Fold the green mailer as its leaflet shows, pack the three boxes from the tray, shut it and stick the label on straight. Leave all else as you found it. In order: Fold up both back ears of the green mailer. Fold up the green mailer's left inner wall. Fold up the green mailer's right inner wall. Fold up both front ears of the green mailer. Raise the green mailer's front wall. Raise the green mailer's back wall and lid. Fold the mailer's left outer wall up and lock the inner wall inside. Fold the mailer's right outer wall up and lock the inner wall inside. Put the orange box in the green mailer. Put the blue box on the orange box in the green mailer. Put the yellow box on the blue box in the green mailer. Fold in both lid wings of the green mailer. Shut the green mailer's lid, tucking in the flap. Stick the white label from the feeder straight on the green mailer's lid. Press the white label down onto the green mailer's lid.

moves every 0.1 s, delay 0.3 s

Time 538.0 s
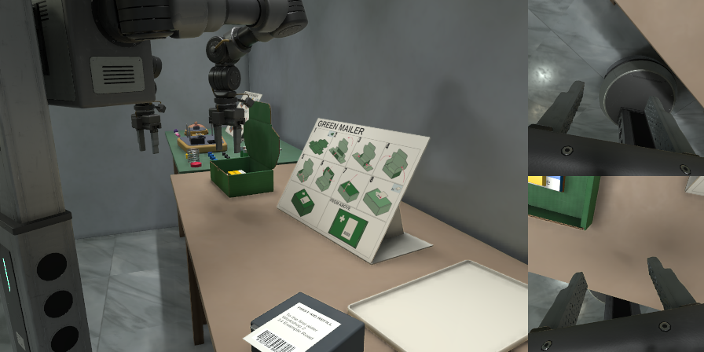C515 R469566558500600500578500437069e512471526 L395573597500600501577500437070e352480634

R499499500 B489499570
R499499500 L499500500 B489499574
B489499576
R500500500 B488499579
L500499499 B488499580
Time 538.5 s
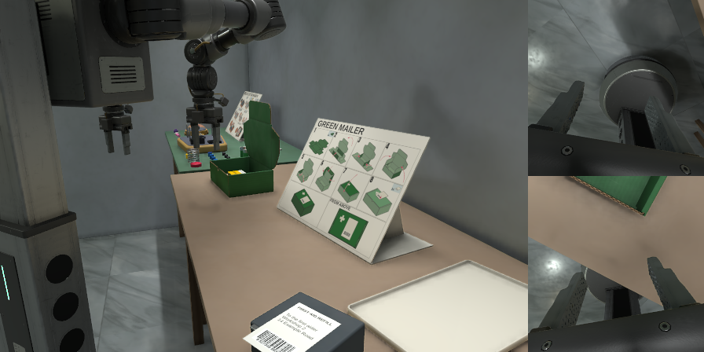C515 R447566571500600500590500456069e495471551 L366573592500600501590500456070e314480617

B488499580
B489499576
B489499573
B490499568
L501500500 B490499561
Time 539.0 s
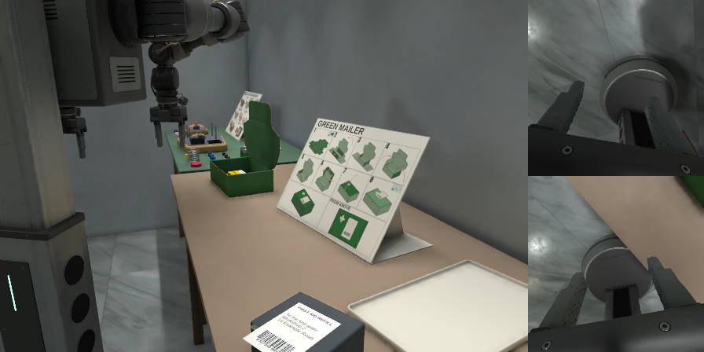C515 R416566581500600500599500485069e467471576 L332573577500600501599500484070e275480585

L501500500 B492499554
B493500544
B495500536
L501500501 B496500525
R502500501 B498500515
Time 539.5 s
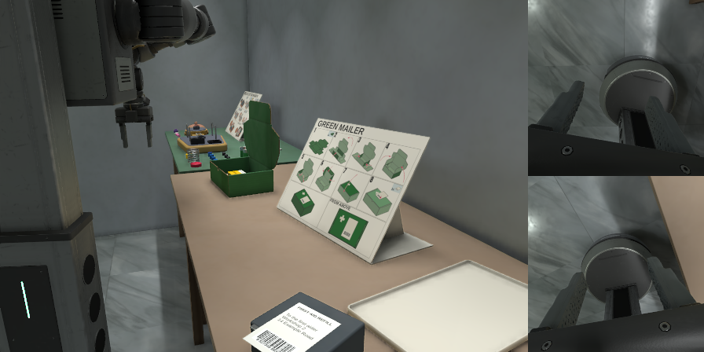C515 R390565581500600500600500508069e443471588 L310573558500600501600500507070e253480555

R502500500 L502500501 B501500505
R502500500 B509500499
B519500496
B531500495
B541500494
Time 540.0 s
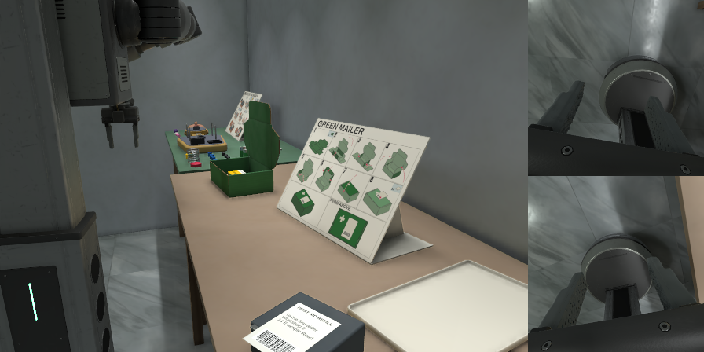C515 R383565581500600500599500515069e437471591 L305573552500600501599500514070e249480549

B550499493
B557499492
B562499492
B565500492
B567499491
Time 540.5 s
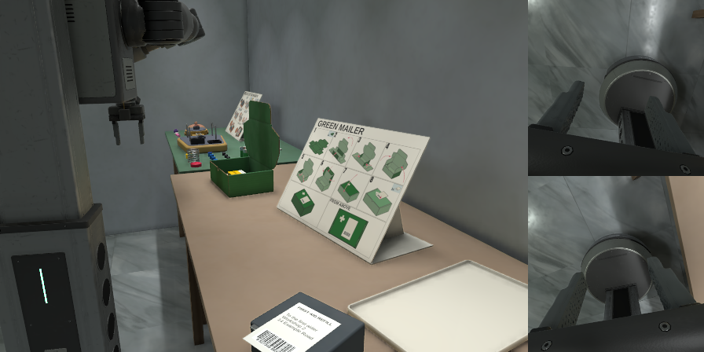C515 R384565601500600500599500512069e438471612 L304573575500600501599500511070e249480576

B566499490
B564499490
B559500492
B552500493
B543500493
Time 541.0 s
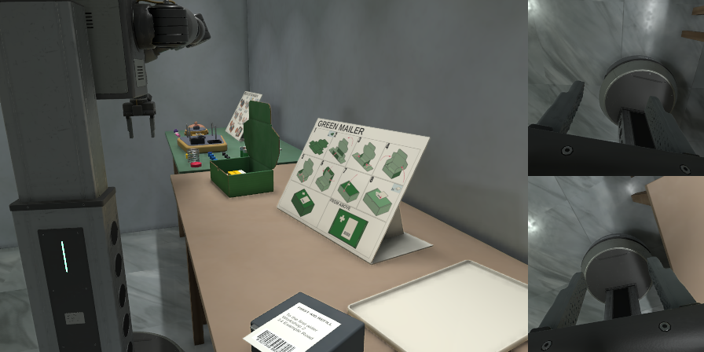C515 R384566636500600500600500508069e439471645 L304573613500600501600500508070e248480615

B533500494
B523500496
B512500498
B503500496
B498500491
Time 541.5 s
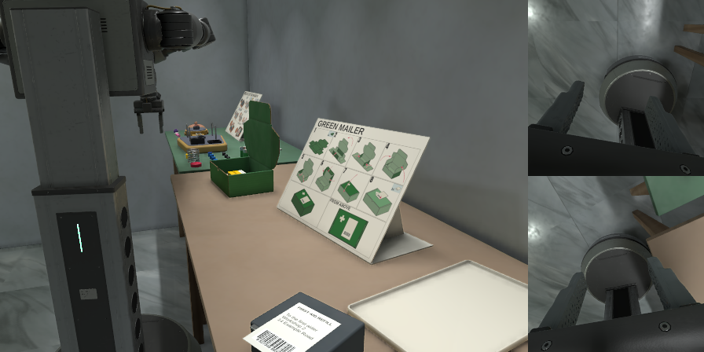C515 R385566660500600500600500506069e440471665 L304573639500600501600500505070e249480639

B496500482
B495500473
R502501501 L502500502 B494500464
B493500457
B492500450
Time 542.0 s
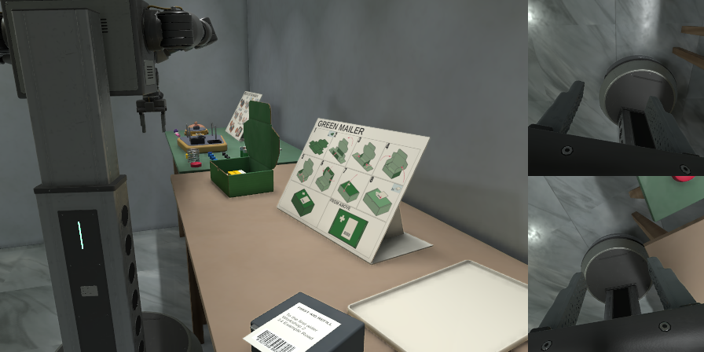C515 R389565660500600500600500503069e445471662 L307573641500600501600500502070e253480645

B490500443
R501499499 B489500438
B488501432
B488501427
L501500500 B487501423
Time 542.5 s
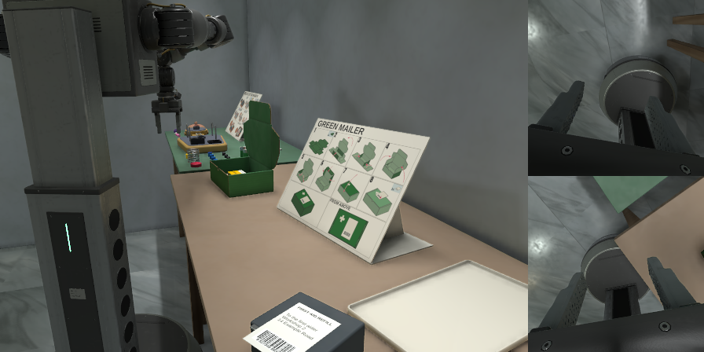C515 R408566651500600500599500485069e465471640 L325573647500600501599500484070e274480661

R500500499500501500500 B486501421
B486501417
B486501416
B486501416
B486501417
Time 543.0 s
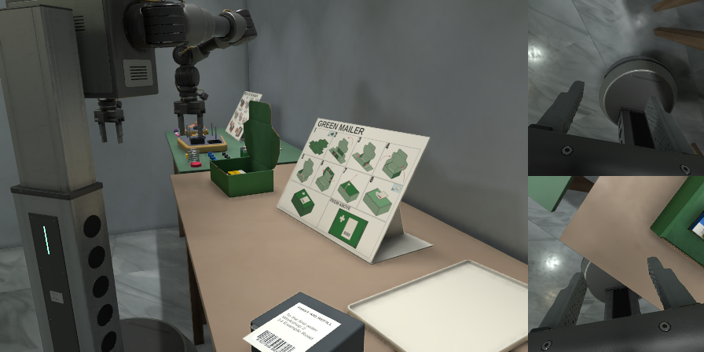C515 R435566629500600500590500457069e486471603 L353573649500600501590500457070e309480677

B486501419
B486501421
B487501424
B488501429
B488501434
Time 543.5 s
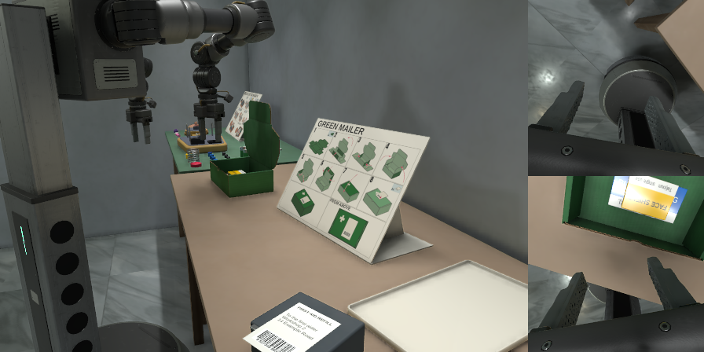C515 R455566599500600500573500431069e496471558 L384573643501600500573500432070e349480683

B489501441
B491501448
B492500454
L499500501 B493500461
R500500501 B495500469
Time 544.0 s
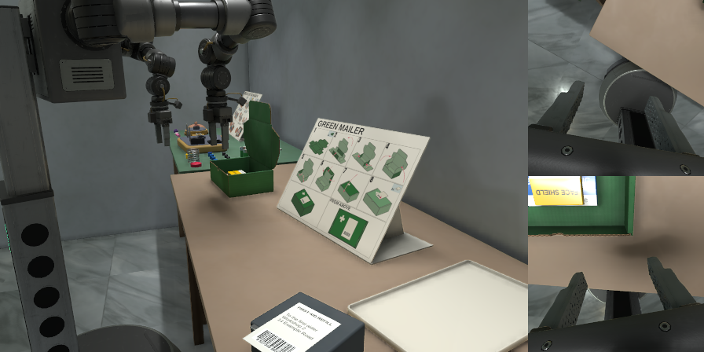C515 R464566570500600500553500415069e494471522 L406573630501600500554500416070e381480678

R500500501500499500500 B497500477
B498500486
R500500501 L499500501 B499500495
hold
hold
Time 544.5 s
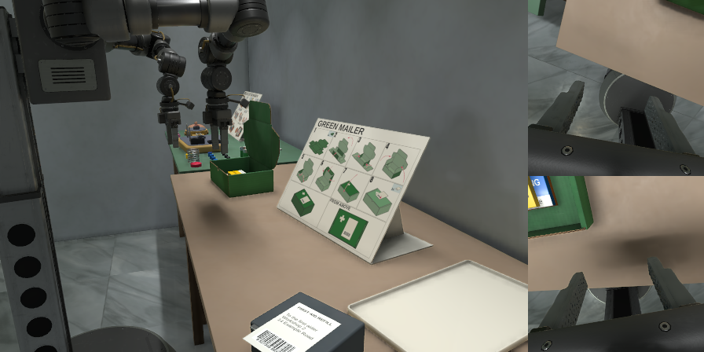C515 R466566556500600500543500410069e490471507 L415573623501600500543500410070e395480674

hold
hold
hold
R513495505502488499495 L518493508499513498495
R526490511504476499490 L537486517498526496489
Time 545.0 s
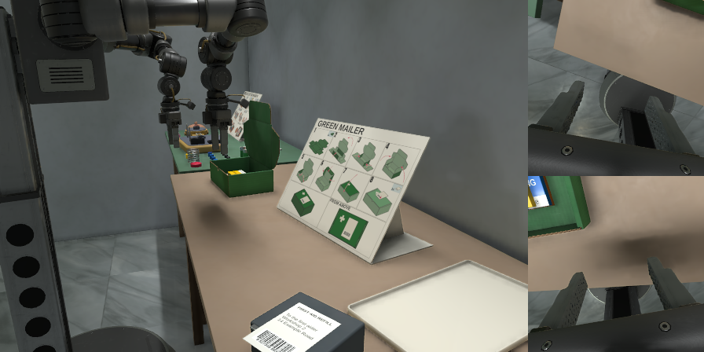C515 R465566556500600500543500410069e490471507 L415573623501600500542500409070e395480674

R532488513505472498500 L545483521498531495500
R531489512506472498494 L544484521498530495490
R532488512506471498500 L544483520498531495500e498486501
R531488512505472498494e501488492 L543483520498531495495e501486499
R530488512505472498500e500488495 L543483520498531494500e505487497
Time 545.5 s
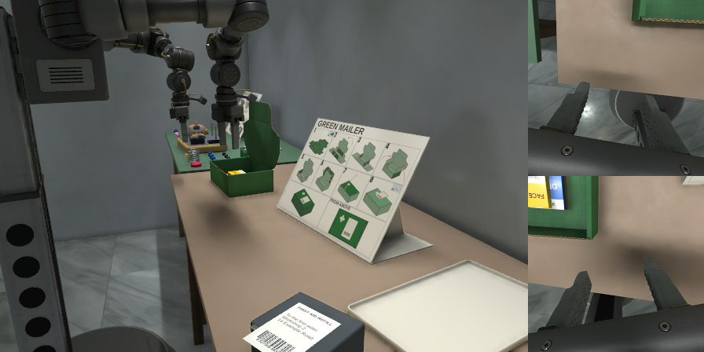C515 R476562560501600506570503429053e491467502 L430568630506600497508496400053e391475676

R530488513506471498495e500489496 L543483520498531494494
R530490513505471499500 L543484520498531495500
R531488513505471498494 L543483520498531495494
R530488512506471498500 L543483519498531494500
R529488512506472498494 L542484519498531494494
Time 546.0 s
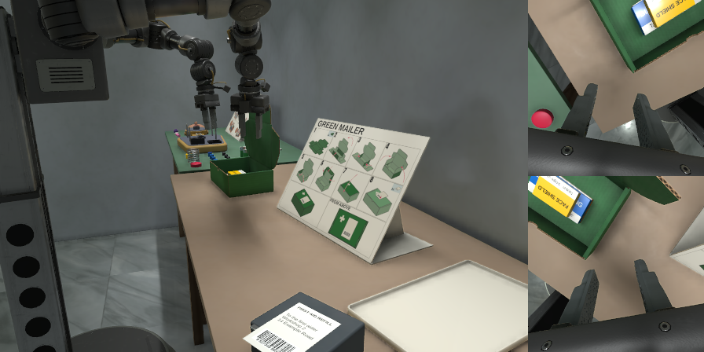C515 R492556567498599516597506475042e491461500 L453559641510599487452494412042e395468673

R530488512505472498500 L542484520498531495500
R528489511505473498500 L540484519498529495500
R517493507504483499500 L526490512499518496500
R506498502 L509496504
L499499501501501500500
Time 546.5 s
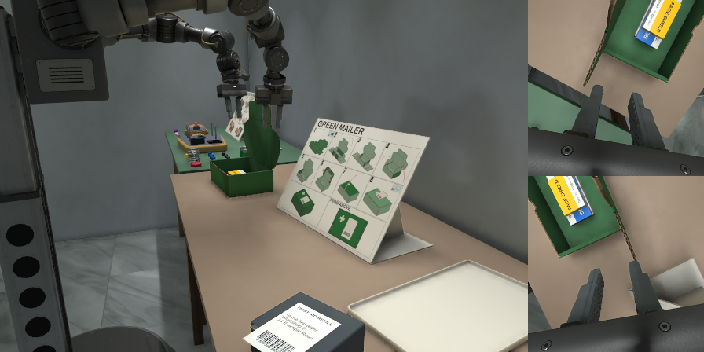C515 R509549574491597522596503528030e489458505 L476550651509597477412497453030e412463660

hold
hold
R498512502500501500497 L501512497500498500497
R496524504500502500500 L502523494
R496526505499502500500 L502526493500498500497
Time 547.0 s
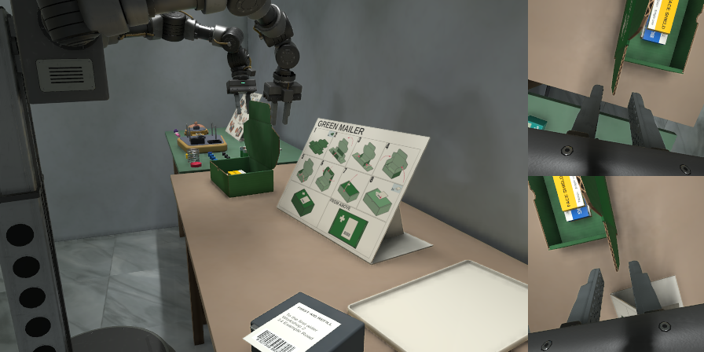C515 R511548575489596524593501537030e489458506 L480548653508597476407499463030e414463657

R497522506500501500497 L502522494
R497519505 L500519495500499500497
R497517503500500500497 L501516495
R499510502 L501510497500500500497
R500504501500501500497 L500504499
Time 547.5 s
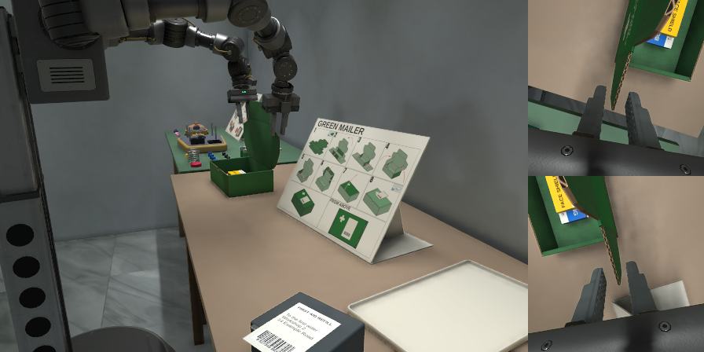C515 R510559577489597524594502535024e489466509 L481559650509597476408498461020e416471657

L499500500500500500497
R499499500500500500497
L500499500500500499497
R500499500500500499497
L500500500500500500497
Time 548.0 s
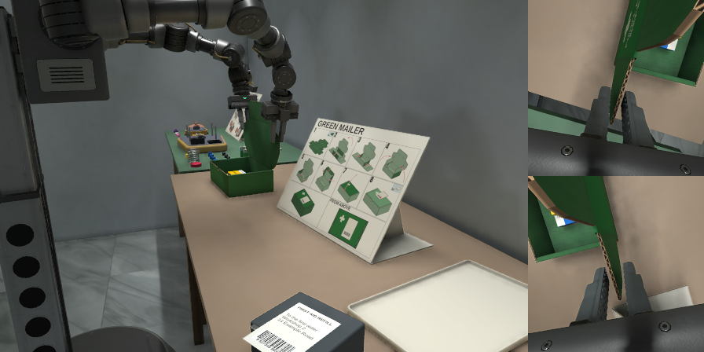C515 R509563578489597524594502534015e489468510 L481563649509597476408498460014e416472656

R500500500500500500497
L500500500500500500497
R500500499500500500497
hold
R499500500500501500500 L499500499500498500500
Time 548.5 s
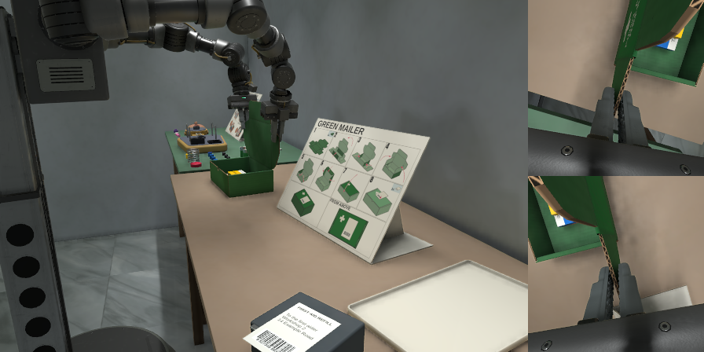C515 R509563578490597524594501534009e489468510 L481562649509597476408499460003e416472657

R496500499500510500500 L496500498500490500500
R493500498500520500500 L494500496500481500500
R491500499500524500500 L493500495500477500500
R490500500500525500500 L493500494500475500500
R491500501500524500500 L494500493500475500500
